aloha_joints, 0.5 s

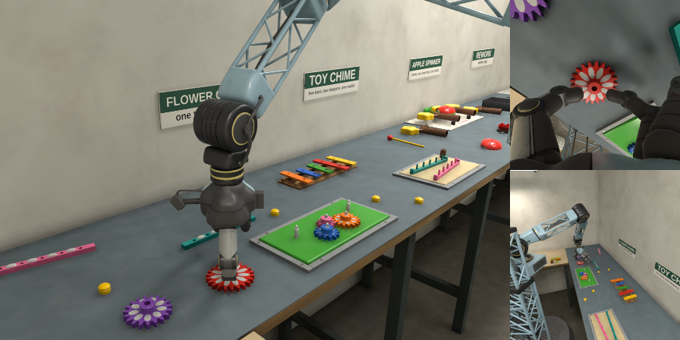R joints 51 67 49 104 107 -49 -42, 678 -178 33, -1 -3 -100, -16 -99 3, 36, tips 0 -31 157, 30 125 156, 0 28 160, -30 124 157. Torso joints 586. Base. Camera 765 534 478, -18 -93 -33, -98 19 0
[0.891, 1.169, 0.853, 1.821, 1.863, -0.847, -0.739, 0.23, 0.000, -0.031, 0.157, 0.030, 0.125, 0.156, 0.000, 0.028, 0.160, -0.030, 0.124, 0.157, 0.586, 0.000, 0.000, 0.000]

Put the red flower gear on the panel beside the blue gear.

[0.885, 1.184, 0.837, 1.818, 1.843, -0.832, -0.728, 0.23, 0.000, -0.030, 0.157, 0.030, 0.126, 0.156, 0.000, 0.028, 0.160, -0.030, 0.125, 0.157, 0.586, 0.000, 0.000, 0.000]
